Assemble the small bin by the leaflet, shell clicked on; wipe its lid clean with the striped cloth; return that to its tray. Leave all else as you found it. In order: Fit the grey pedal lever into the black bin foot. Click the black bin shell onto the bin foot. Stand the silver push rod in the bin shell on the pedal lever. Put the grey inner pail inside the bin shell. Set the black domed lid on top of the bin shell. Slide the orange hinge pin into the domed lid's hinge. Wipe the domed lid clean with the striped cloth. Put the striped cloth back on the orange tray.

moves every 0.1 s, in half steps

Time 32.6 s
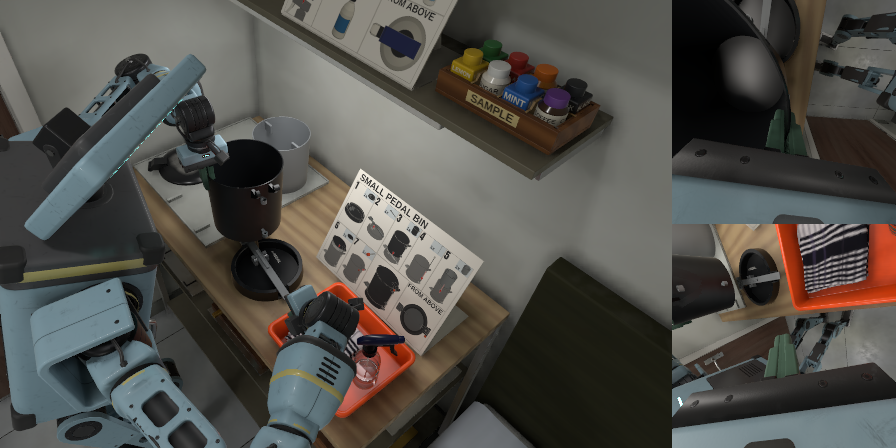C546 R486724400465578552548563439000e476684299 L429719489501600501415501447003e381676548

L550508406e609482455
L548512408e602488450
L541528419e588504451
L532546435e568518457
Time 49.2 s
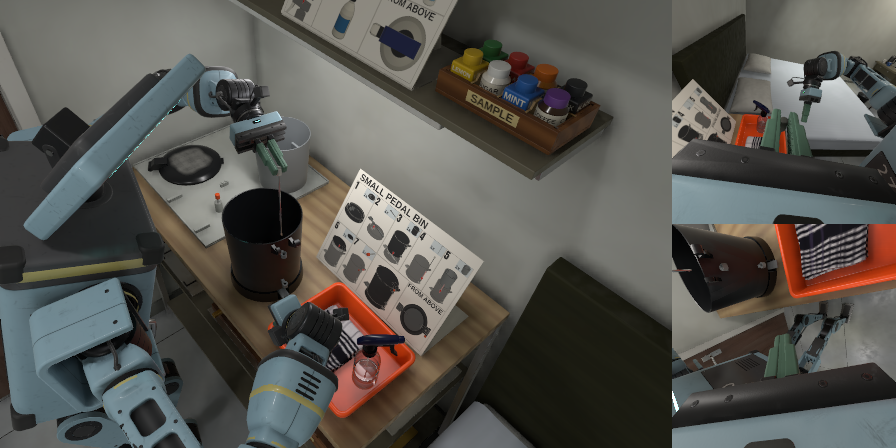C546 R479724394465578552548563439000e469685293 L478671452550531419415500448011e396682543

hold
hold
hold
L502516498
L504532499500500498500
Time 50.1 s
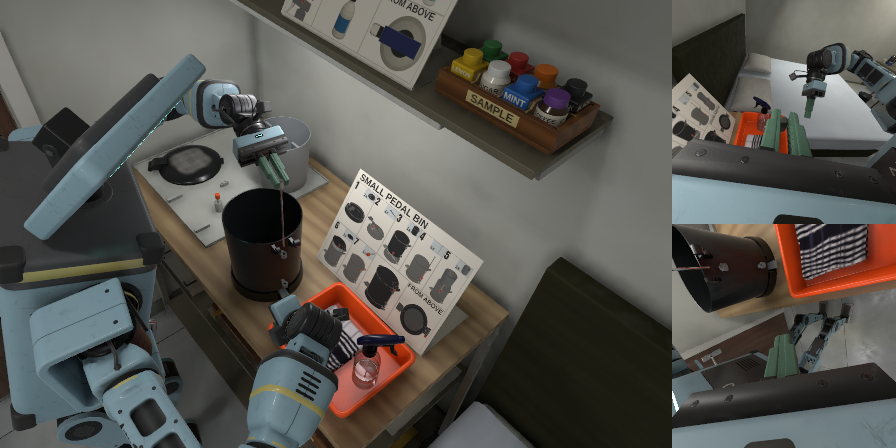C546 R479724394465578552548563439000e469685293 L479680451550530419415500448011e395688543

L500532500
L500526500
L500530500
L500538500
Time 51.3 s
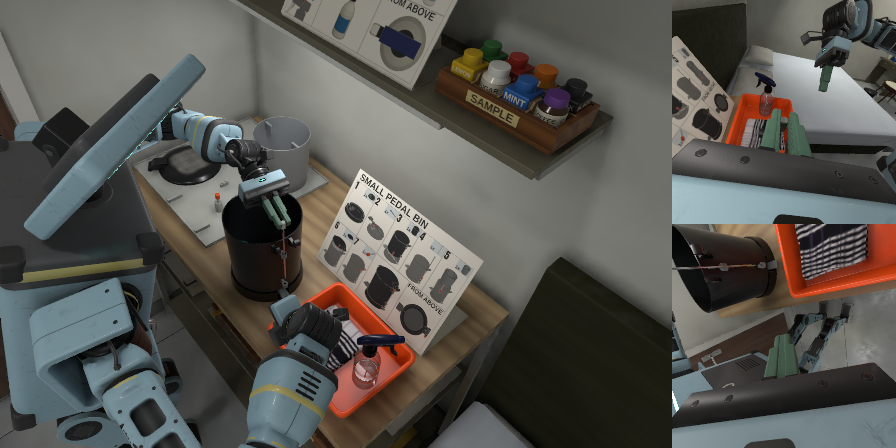C546 R479724394465578552548563439000e469685293 L479712451550530419415500447011e391705543

L500534500
L500528500
L500528500
L502534500
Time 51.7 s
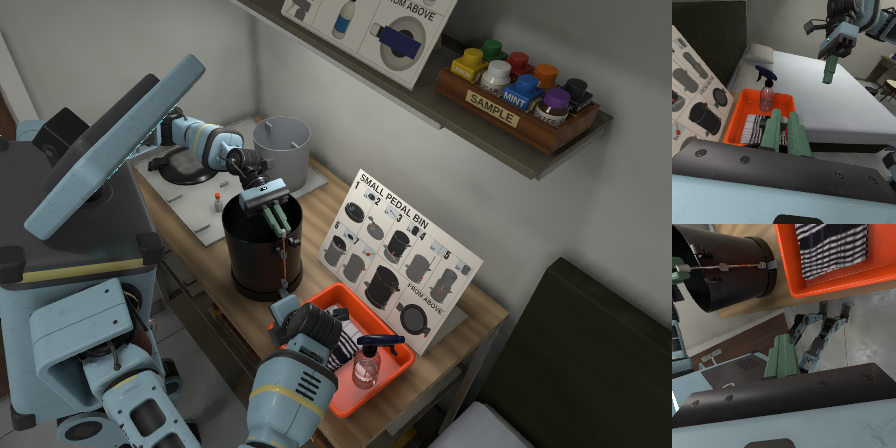C546 R479724394465578552548563439000e469685293 L479719451550530419415500447011e390709542

L502536500
L500532500
L500520500
hold
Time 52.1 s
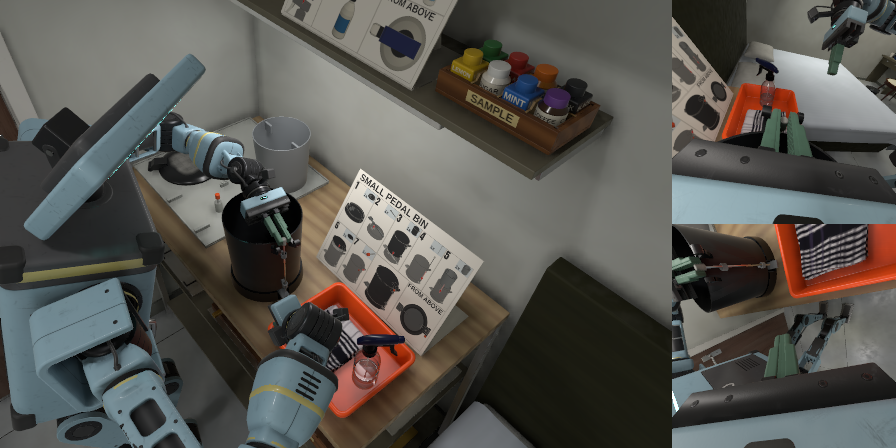C546 R479724394465578552548563439000e469685293 L479726451550530419415500447011e389713541

hold
hold
L500500500500500500510
L500500500500500500508
hold
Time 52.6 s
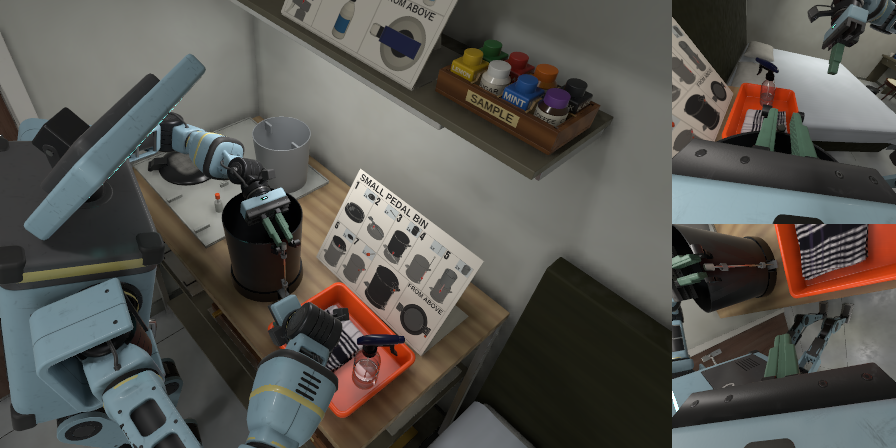C546 R479724394465578552548563439000e469685293 L479726451550530419415500447019e389713541

hold
hold
hold
L500478502500500500513
L501458506
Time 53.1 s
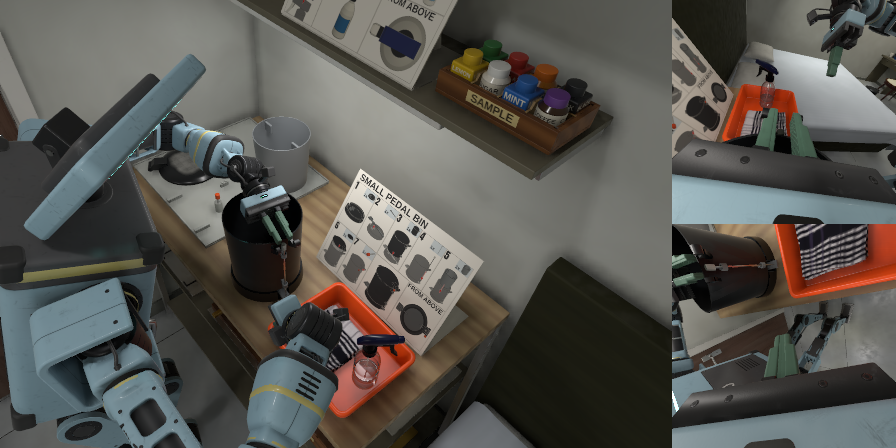C546 R479724394465578552548563439000e469685293 L479722451550530419415500447026e389712541

L500448529505500503500
L499452555513498509500
L498472581518496512500e475448521
L496500597520496514500e469460520
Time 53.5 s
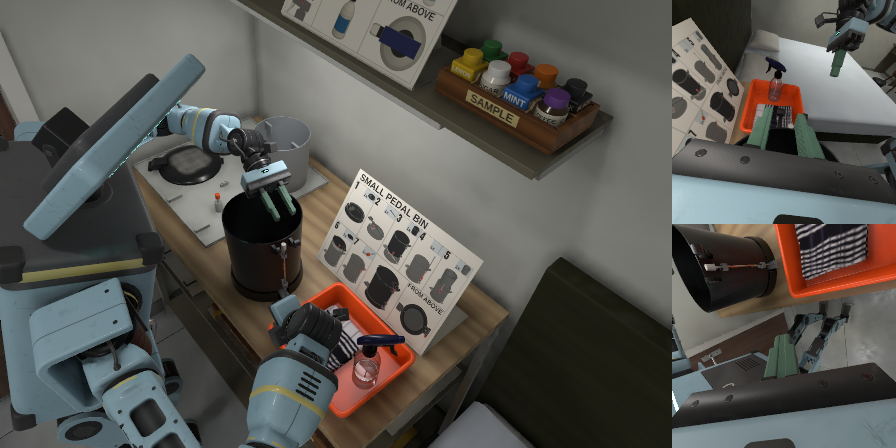C546 R479724394465578552548563439000e469685293 L478715465549542424416500446032e386702545

R500500500 L499512604519498516500
L499516604521498517500
L499512606523496517500
L497514604521496517500
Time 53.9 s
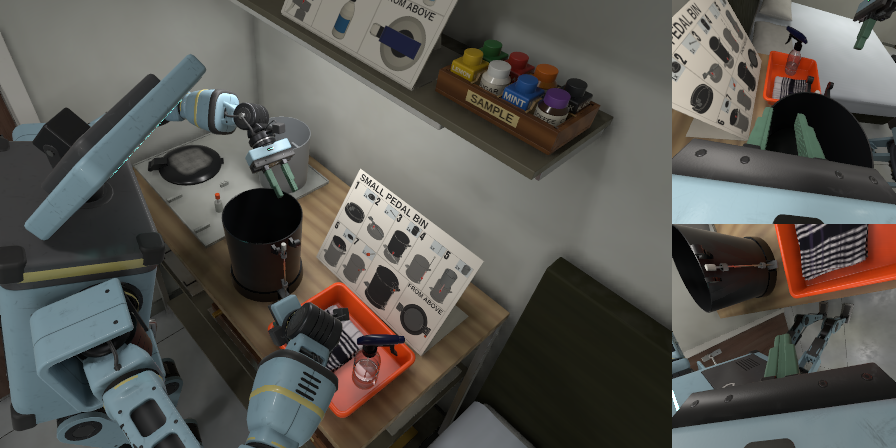C546 R479724393465578552548563439000e469685293 L478718488545559433418498444032e381697548

L497514604521496515500
L499514606521496515500
L499514606523496517500e502472502
L497514605523496517500e508472500
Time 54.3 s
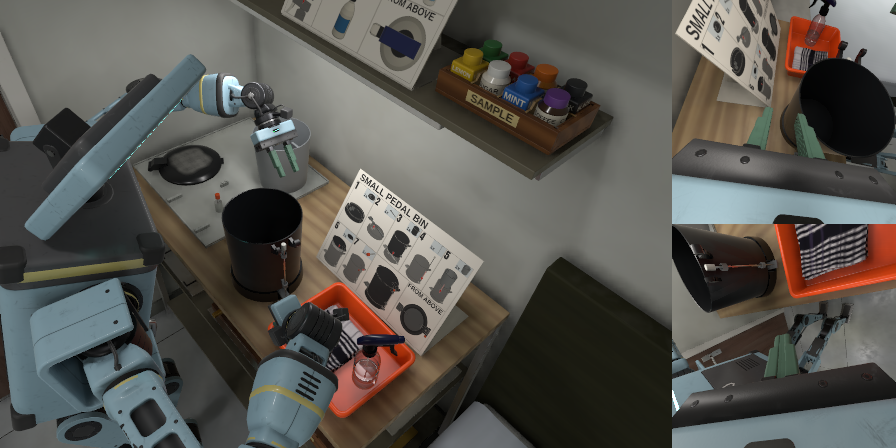C546 R479724394465578552548563439000e469685293 L477721511539574445419498441032e380692549

L499512606523496517500e513476497
L499512606521496515500e517478495
L497516605521496515500
L496514607523496517500
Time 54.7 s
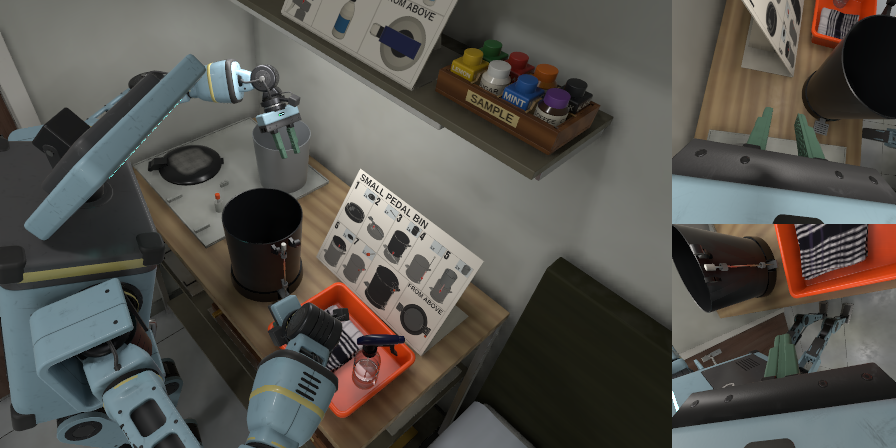C546 R479724393465578552548563439000e469685293 L477723532532584456421498439032e383687548

L499512606523496517500
L499512606523496517500
L497512602521496515500
L497512595520496514500
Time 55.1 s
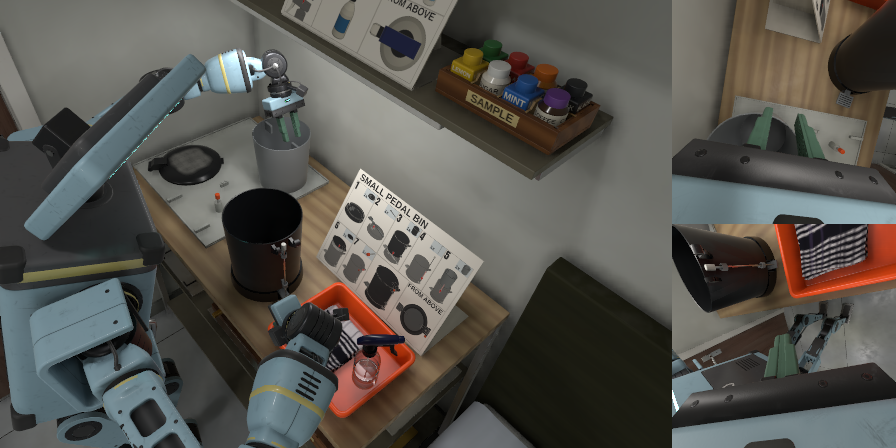C546 R479724393465578552548563439000e469685293 L476726557521594473423498436032e392684545

L497510573516496510500
L501506547513498507500
L501502527
L502500511
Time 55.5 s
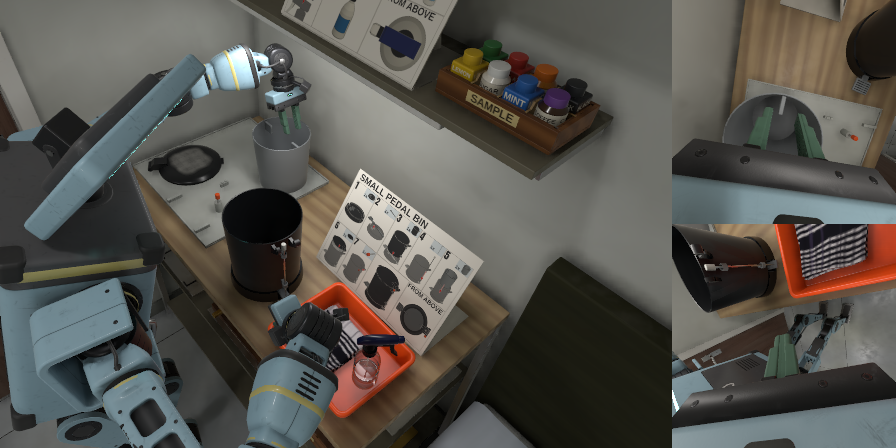C546 R479724393465578552548563439000e469685293 L475727566517596480424500435032e399682541

L502502502502500500500
hold
hold
L500500500
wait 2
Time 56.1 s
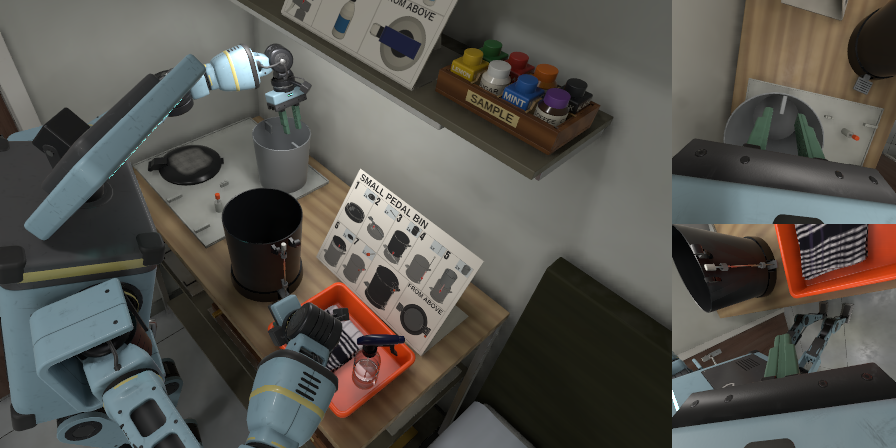C546 R479724393465578552548563439000e469685293 L476727567517597480424500435032e399682541

L505518495500500500492
L510536490
L510552490
L507554493
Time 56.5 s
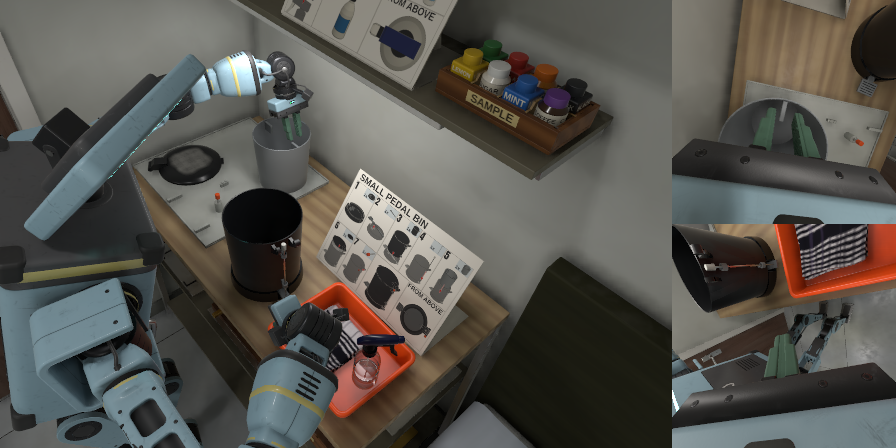C546 R479724393465578552548563439000e469685293 L477734565517597480424500435024e399685541

L503554496
L502546498500502500500
L500540500
L500534500500500500500
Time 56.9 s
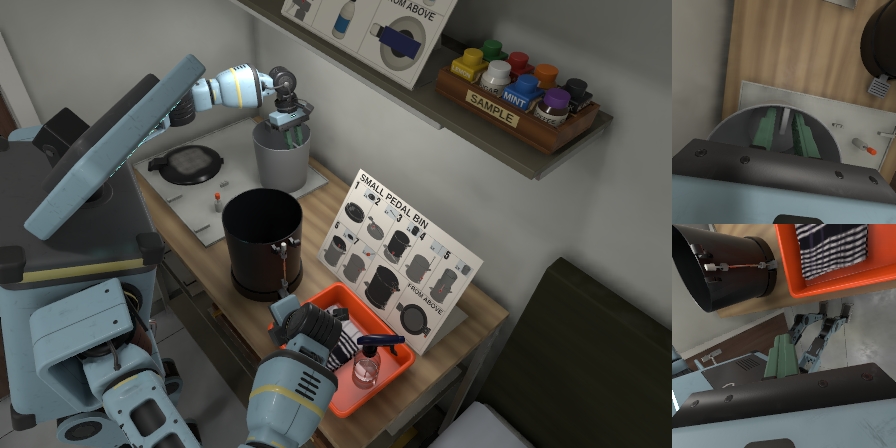C546 R479724393465578552548563439000e469685293 L478744564516597480423500436024e400690540

L500518502
L500506500
hold
L500500500
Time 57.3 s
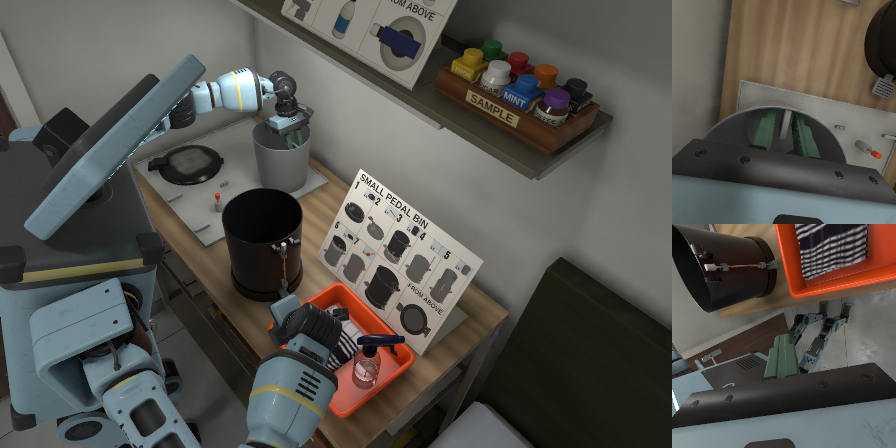C546 R479724393465578552548563439000e469685293 L478747564516597480423500436024e400691540

L500500502500500500476
hold
hold
hold
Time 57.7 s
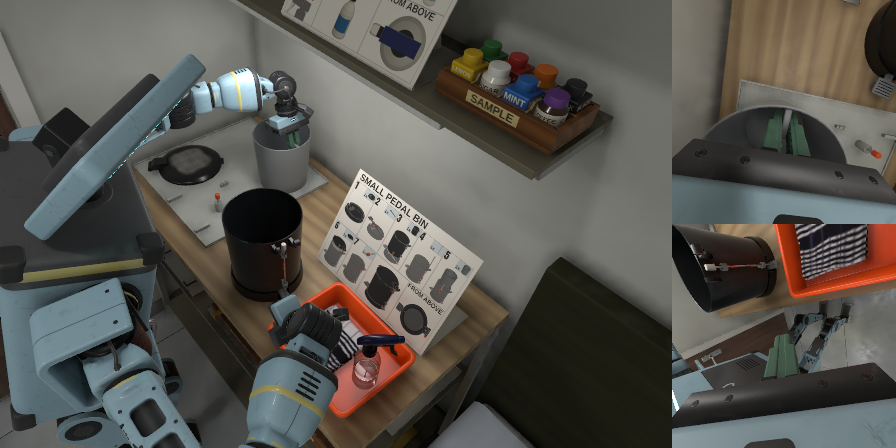C546 R479724393465578552548563439000e469685293 L477747565516597480424499435008e400691540

hold
hold
L500478498
L495454495
L478440479
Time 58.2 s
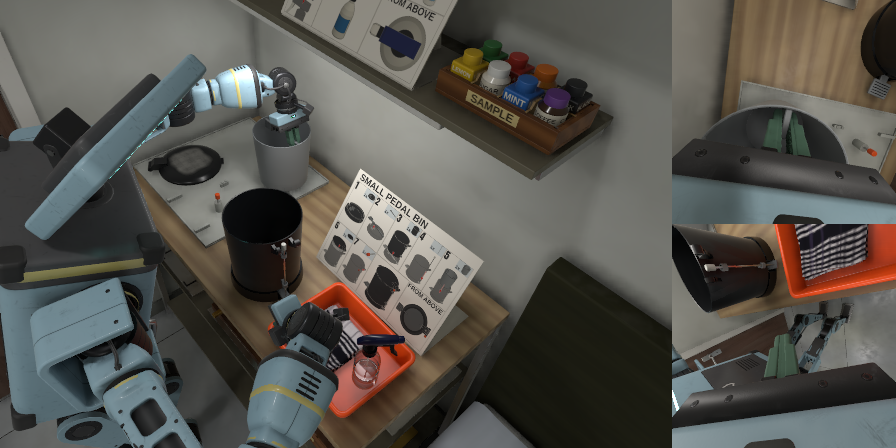C546 R479724394465578552548563439000e469685293 L477742564517597480424500436008e399689541

L459438461500502500500
L442446445e415476536
L432458433500502500500e410480532
L427466428500504502500e415486525
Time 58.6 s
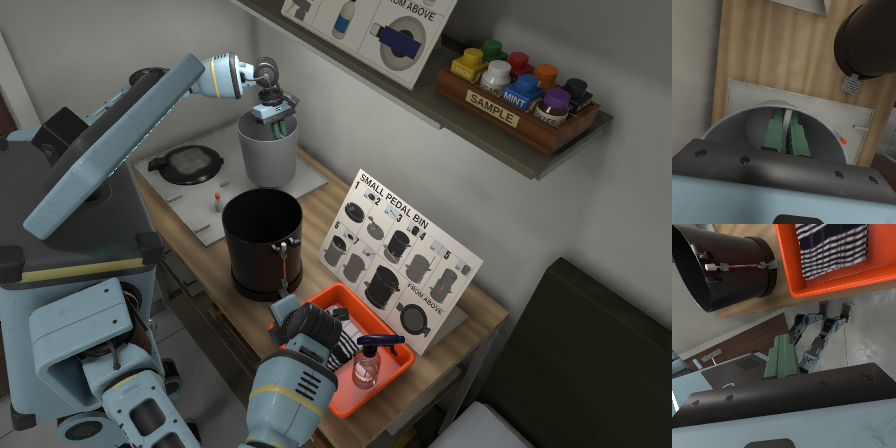C546 R479724394465578552548563439000e469685293 L466731553517597480423501436008e381684548

L427466426
L429460428500504502500
L433454429
L440446433498504502500
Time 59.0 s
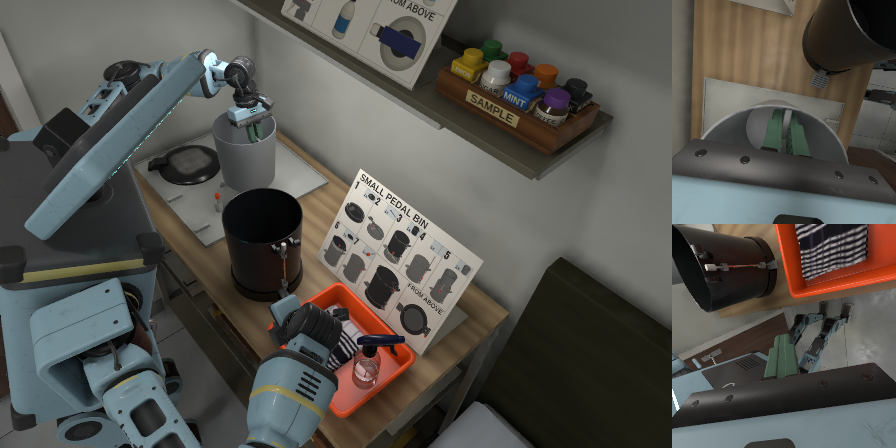C546 R479724394465578552548563439000e469685293 L451723538516597480422500438008e366682552

L448434436498504502500
L457422440500504502500
L467414444500506500500
L470410447500506500500e499462496
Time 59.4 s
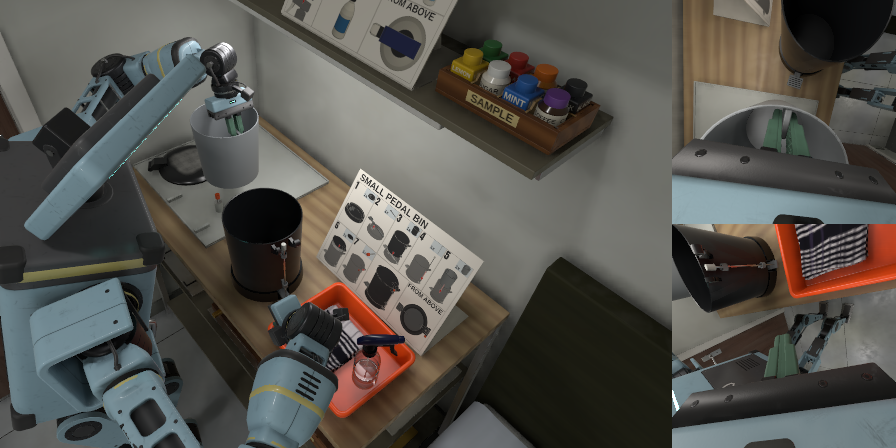C546 R479724394465578552548563439000e469685293 L441706525516597479420500440008e361678552

L472412449
L481414443500504502500
L491420433500506502500
L514440423500506500500
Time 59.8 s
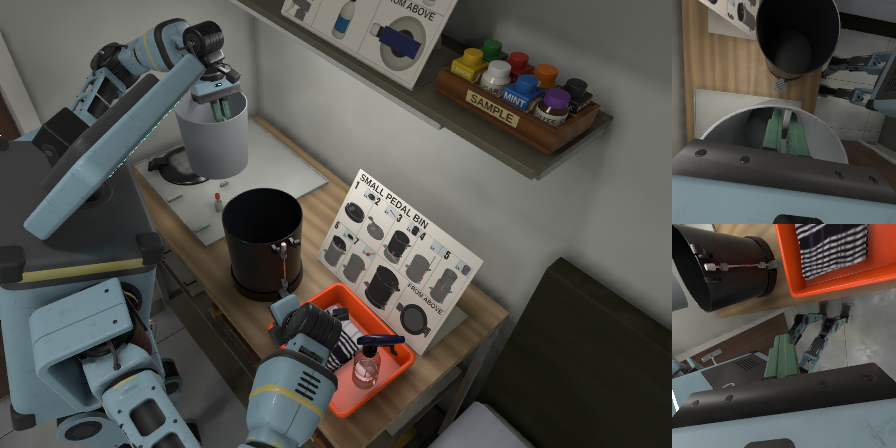C546 R479724394465578552548563439000e469685293 L437688513514597478418499442008e365669550

L534462415
L551482412500504500500e577462475
L560496416
L564502417500504500500
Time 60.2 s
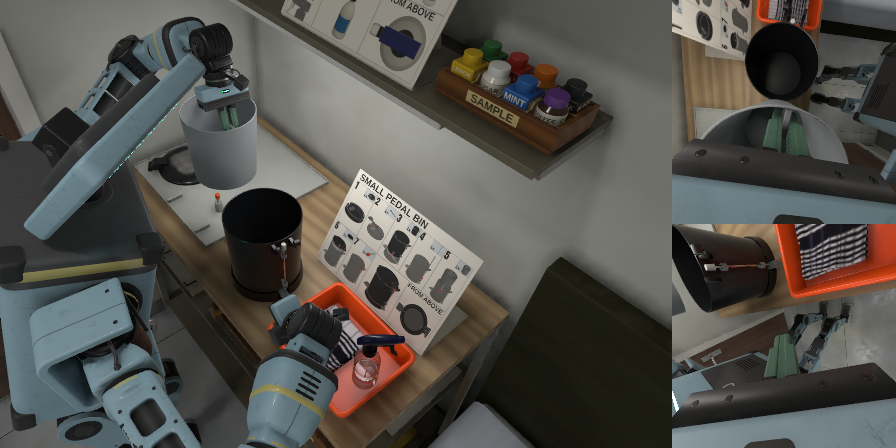C546 R479724394465578552548563439000e469685293 L445683496514597478417499444008e380662545

L564504415
L564504417500502500500
L564504417502502500500
L562504419500502500500e575478444
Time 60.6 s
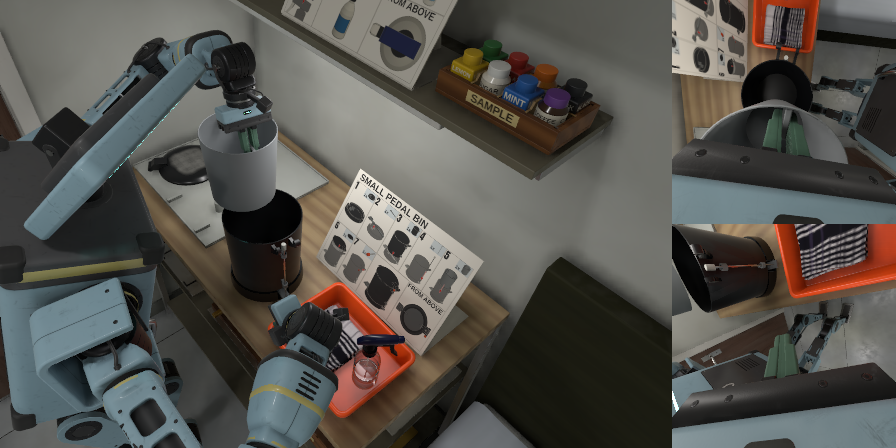C546 R479724394465578552548563439000e469685293 L459684478513597478416499446008e399659535

L558502426500502500500
L544502444
L528502461
L514500480
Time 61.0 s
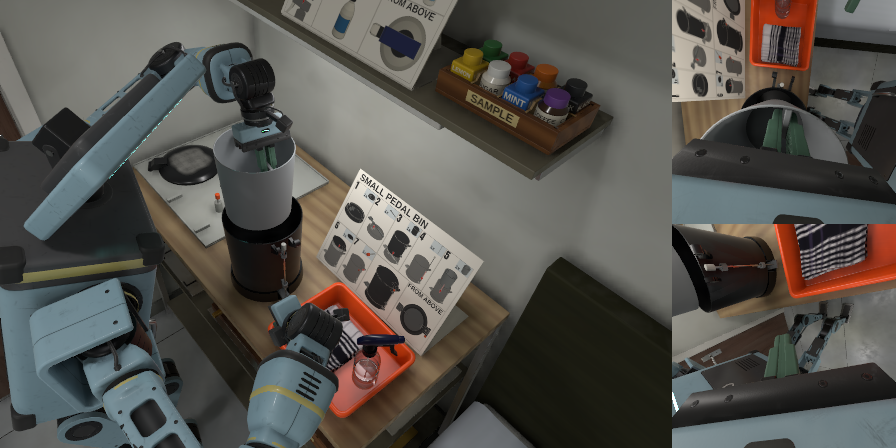C546 R479724393465578552548563439000e469685293 L471685463513597478415499447008e410656525

L506500493500502500500
hold
L500498500
L500498500502500500500
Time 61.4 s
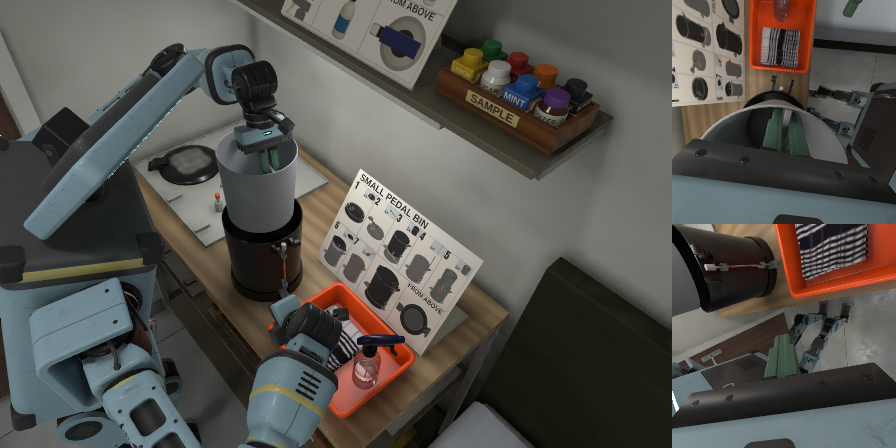C546 R479724394465578552548563439000e469685293 L472685462513596477415499448008e411656525

hold
hold
L500518500
L502540500
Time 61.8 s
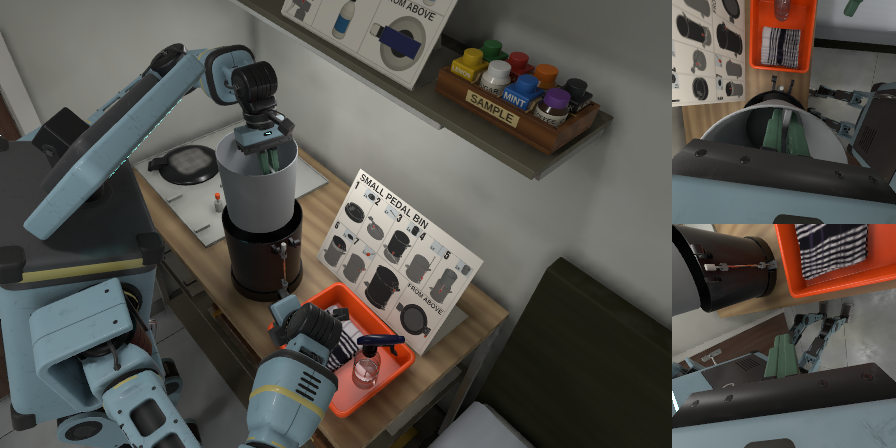C546 R479724393465578552548563439000e469685293 L472686462513597478415499448008e411656525

L502554502
L502560502502498500500
L500570500
L500580500
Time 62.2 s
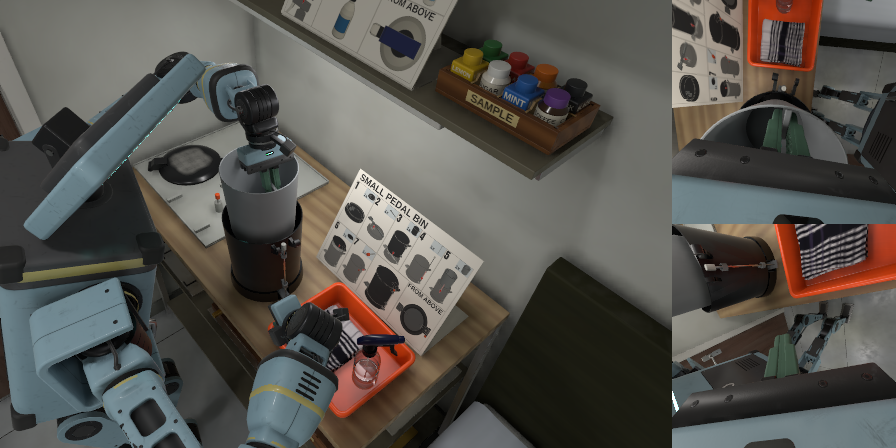C546 R479724394465578552548563439000e469685293 L472700462513597478415500447008e412663527

L500584500e499538514
L500584500e500536512
L500582502e500538510
L500582500e500540508
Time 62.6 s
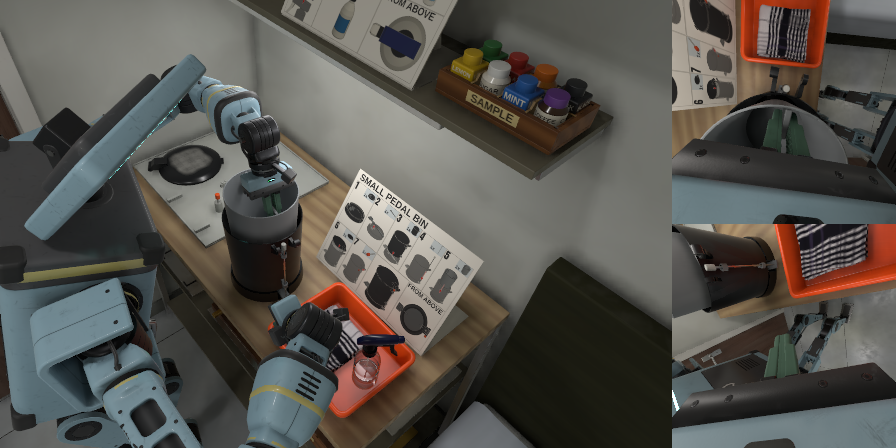C546 R479724394465578552548563439000e469685293 L472719462513597478415500447008e412672530

L500578500e501538506
L498572500e501534504
L500554500e502526502
L500534500e502516502
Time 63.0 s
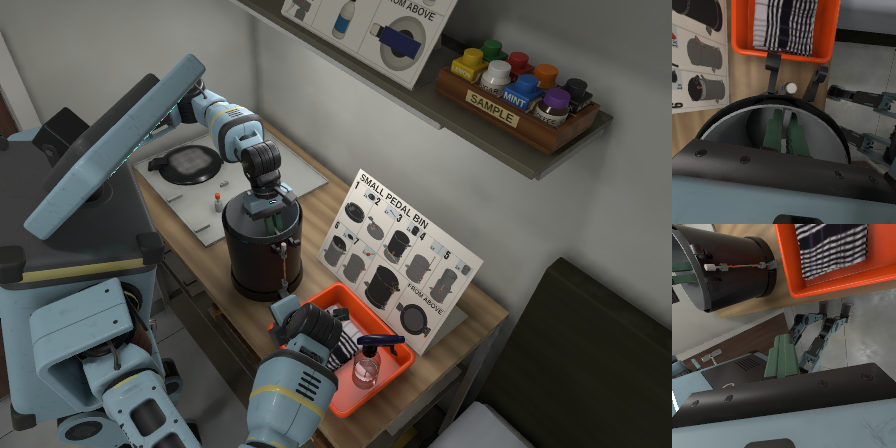C546 R479724394465578552548563439000e469685293 L472734462513597478415500447008e413680531

L498526500e500512502
L498522500e500512502
L502508500e500504500
L500506500e500502500
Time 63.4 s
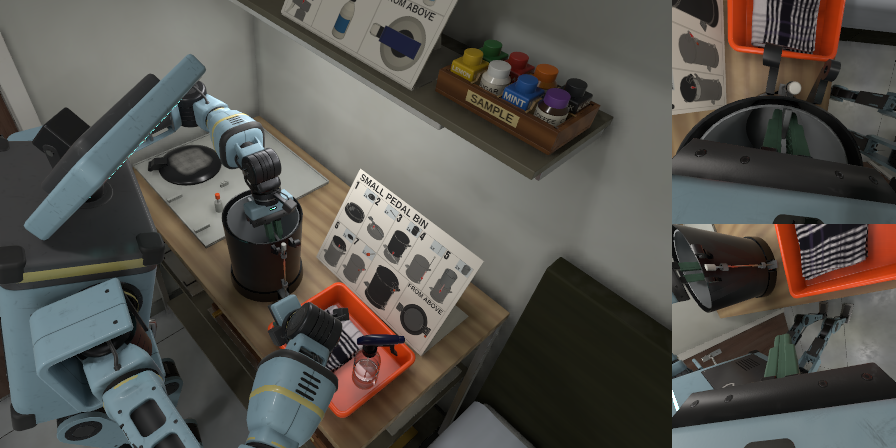C546 R479724393465578552548563439000e469685293 L472739462513597478415500447008e413682531

Le498498502
hold
L500502500500500500516
hold
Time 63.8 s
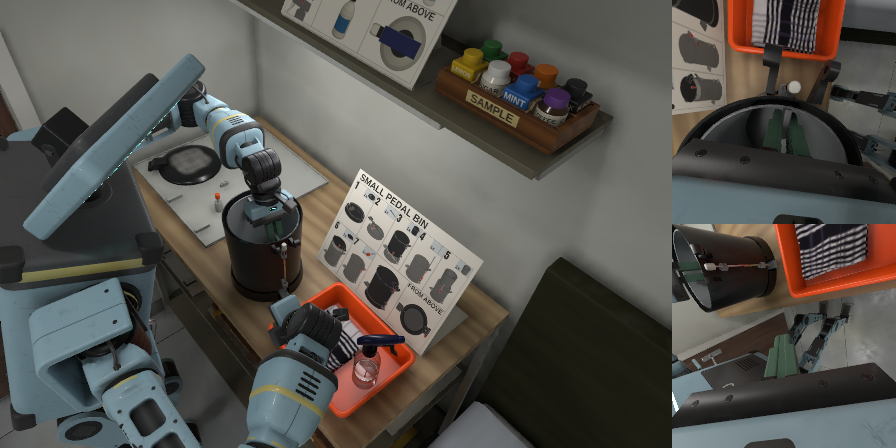C546 R479724393465578552548563439000e469685293 L472739462514597478415500447012e413682531

hold
hold
hold
hold
L500478500500500500534
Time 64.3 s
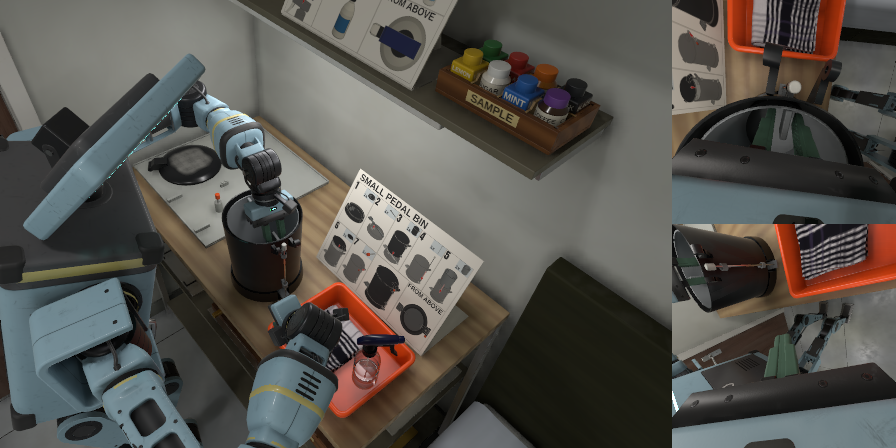C546 R479724394465578552548563439000e469685293 L472739462513597478415500447024e413682531

L498454502
L493430507500498500500
L484424517500496502500
L465440542500488502500
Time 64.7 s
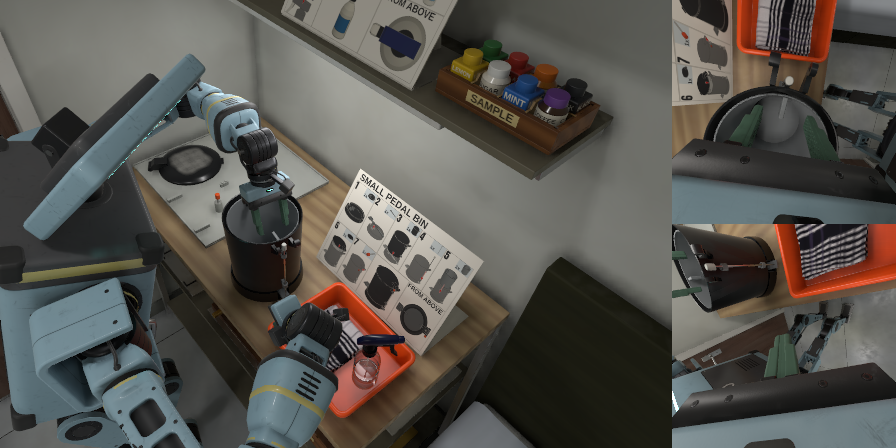C546 R479724393465578552548563439000e469685293 L471726463513597479416500446058e411676532

L444468566501482504500e433478546
L433490578503480505500e420488551
L431498578503478505500e415498548
L431500578501478504500e410504543
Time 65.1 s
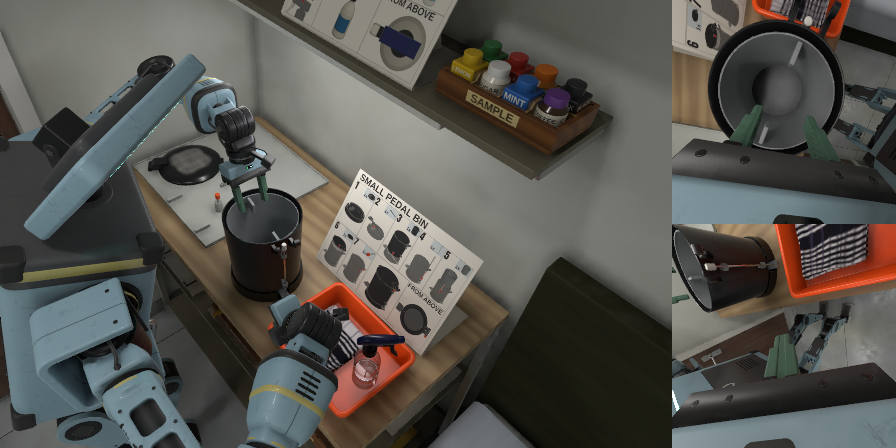C546 R479724394465578552548563439000e469685293 L455722481514597482426498432058e394673542

L431500578501480506500e406504538
L431504580503480507500
L433502578503478505500
L432504580503478505500
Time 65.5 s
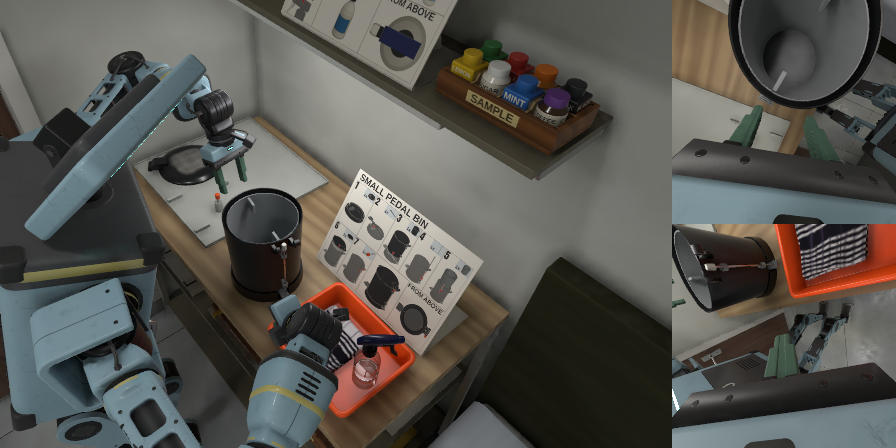C546 R479724394465578552548563439000e469685293 L440722498513598486439497421058e373675550

L433508578503478507500
L434512580503478507500
L436514583503478507500
L438518581501478504500
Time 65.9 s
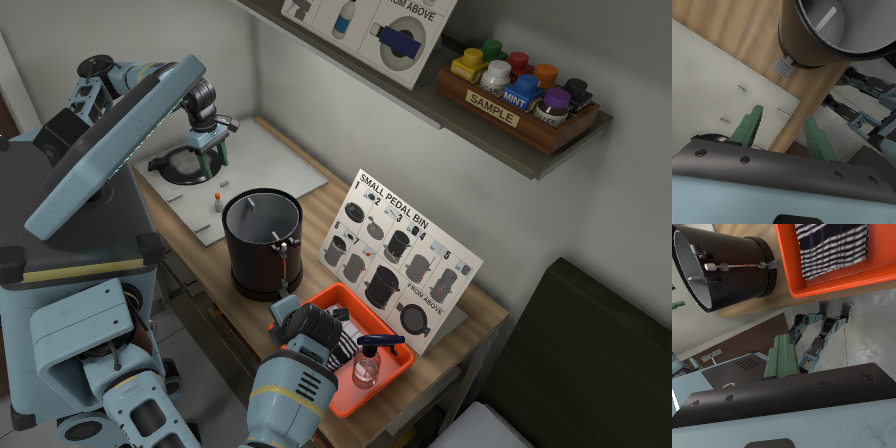C546 R479724393465578552548563439000e469685293 L426725516511599489453496412058e352680552

L438522581503478505500
L440526582503480507500
L444528582503480507500
L446532583503478505500
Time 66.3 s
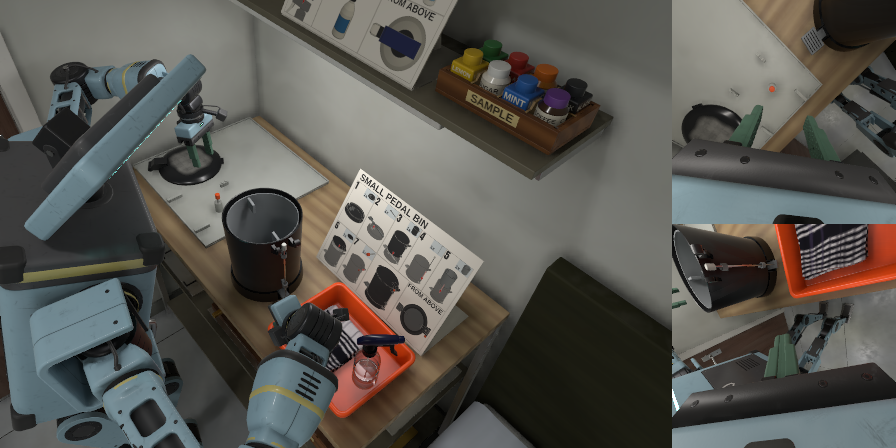C546 R479724393465578552548563439000e469685293 L413731534509599492467496406058e334684549

L447536581503478505500
L446538583503478505500
L447538581503478505500
L447538581503478505500
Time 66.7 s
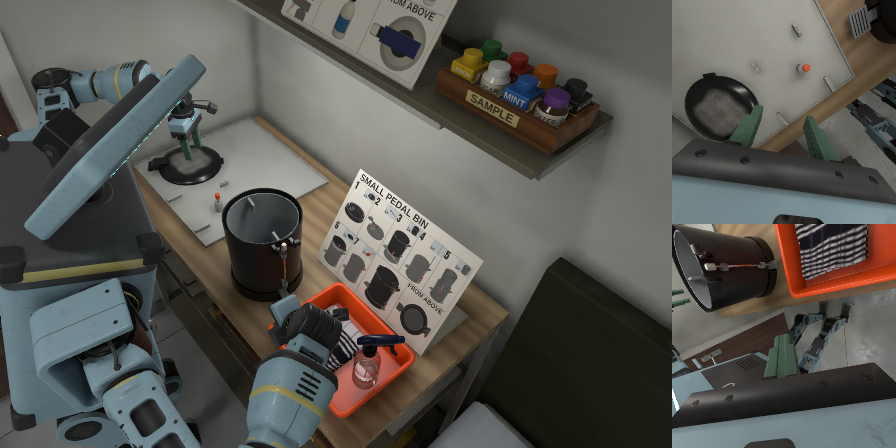C546 R479724393465578552548563439000e469685293 L401739552506600495484496401058e322686545

L446538583503478505500
L449538581503478505500
Re498500500 L447538581503478505500e482510490
L447538581503480505500
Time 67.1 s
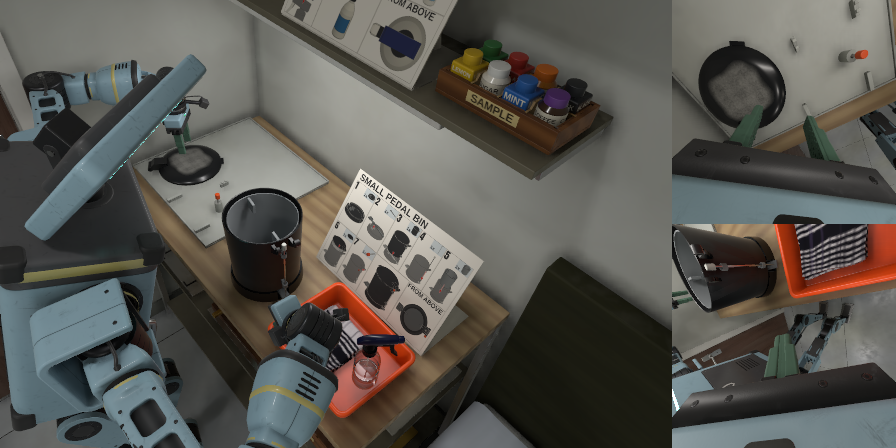C546 R479724393465578552548563439000e469685293 L390747570503600497500497400058e317687542

L449536581503480505500
L449536579503478505500
L453534572502480502500
L464526554502486502500
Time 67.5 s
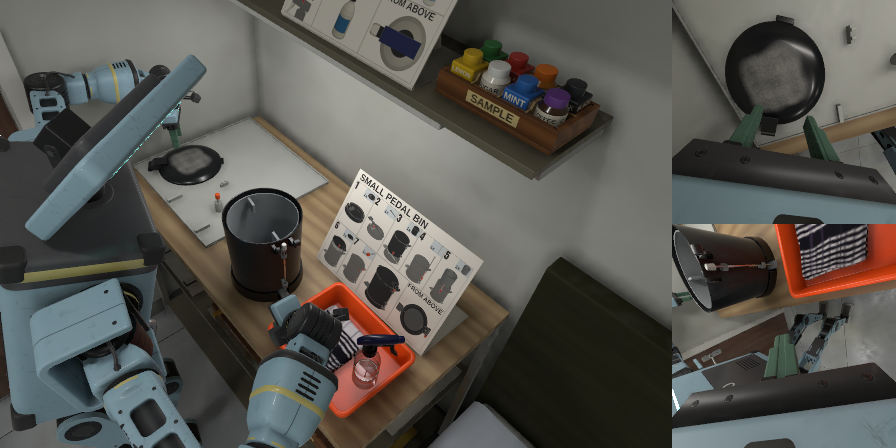C546 R479724393465578552548563439000e469685293 L380754585501600499514499401058e317688542

L476516536502492502500
L490508518502496502500
L497504505502498500500
hold
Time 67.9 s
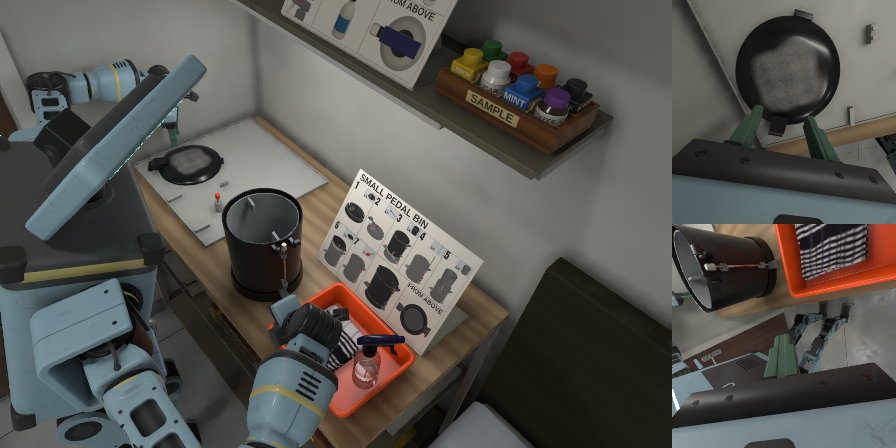C546 R479724393465578552548563439000e469685293 L377757589500600500518500402058e318688542

hold
L500500500
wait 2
L486510497499500506495
L469522494497500514500
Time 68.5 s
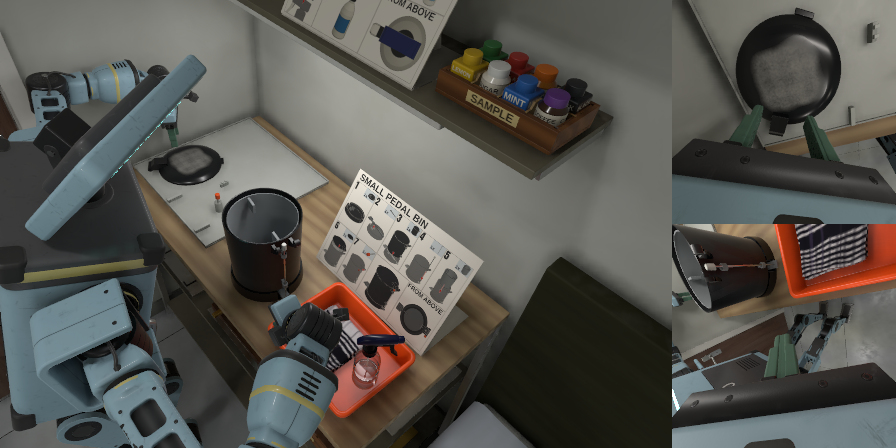C546 R479724393465578552548563439000e469685293 L376757589498600500518500402054e317688542

L449534490496500520500
L437544487495500524500
L436552485495500524500
L444556486496500522500
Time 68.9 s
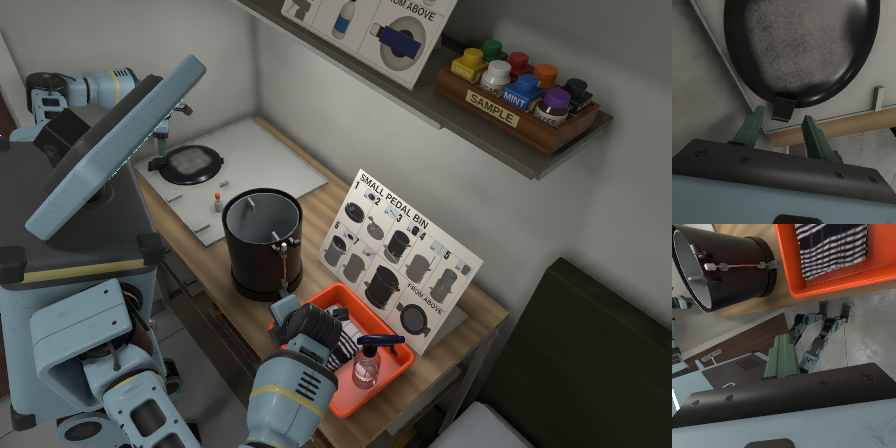C546 R479724393465578552548563439000e469685293 L363766587482598496518500402053e317688542

L461554492497500516500
L478552496498500510500
L492542498
L498532500
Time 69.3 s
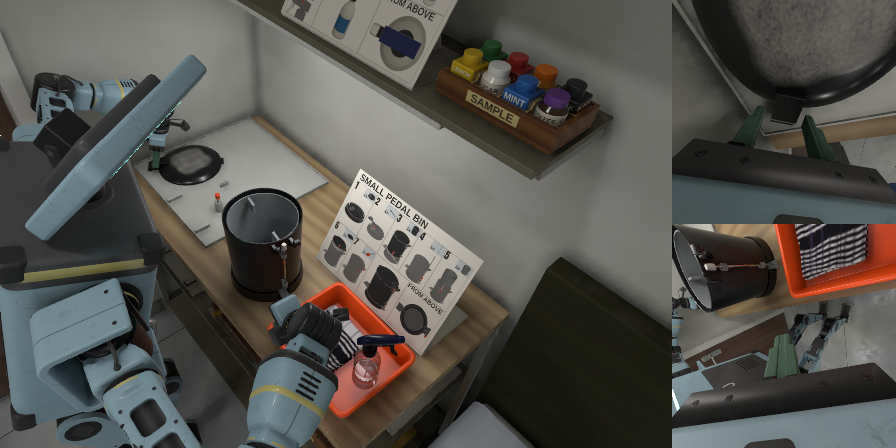C546 R479724394465578552548563439000e469685293 L357777585474596495518499402053e320689543

L500518500
hold
hold
hold
L500500500502500500460
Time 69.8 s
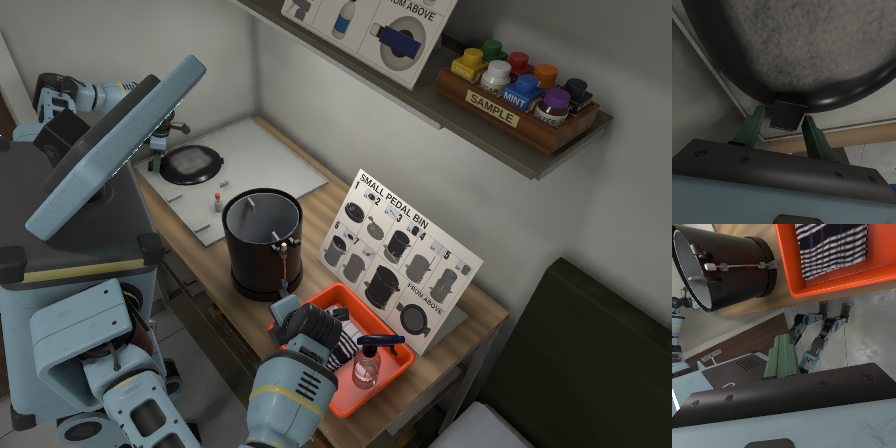C546 R479724393465578552548563439000e469685293 L357780585474596495518499402053e321689544

L500500500500500500460
L500500500500500500460
L500500500500500500464
hold
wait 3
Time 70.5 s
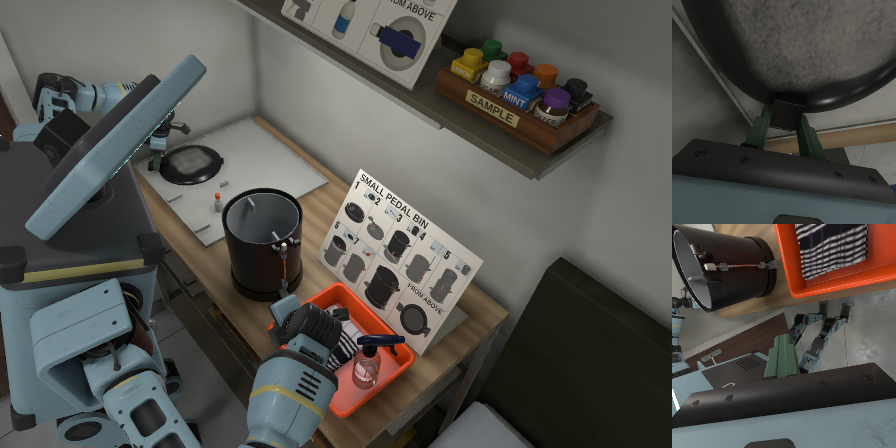C546 R479724393465578552548563439000e469685293 L357780585474596495518500402035e321689544

L500476500
L503452496500498500500
L511428484500494498500
Re498500500 L523416468500488500500e473498484
